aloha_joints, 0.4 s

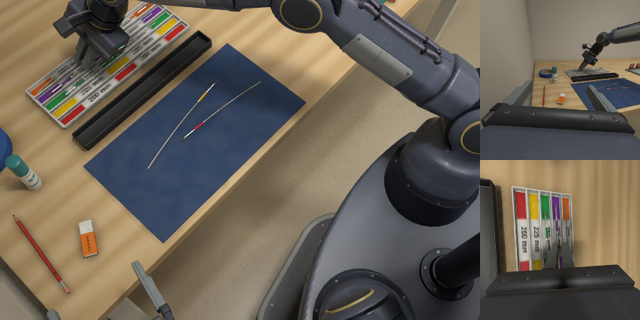R joints -20 69 -16 39 10 51 103, 740 -2 832, 39 30 -87, 92 -15 36, 7. L joints 56 9 -2 132 90 74 18, 398 336 941, 90 -43 -7, -43 -90 -7, 110. Torso joints 391. Camera 178 339 1612, 22 -37 -90, -85 -52 0
[0.972, 0.149, -0.027, 2.300, 1.570, 1.298, 0.317, 1.00, -0.342, 1.196, -0.281, 0.685, 0.176, 0.895, 1.794, 0.06, 0.391]

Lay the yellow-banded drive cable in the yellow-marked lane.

[0.972, 0.149, -0.028, 2.300, 1.570, 1.299, 0.316, 1.00, -0.375, 1.025, -0.256, 0.860, 0.194, 0.978, 1.785, 0.16, 0.391]
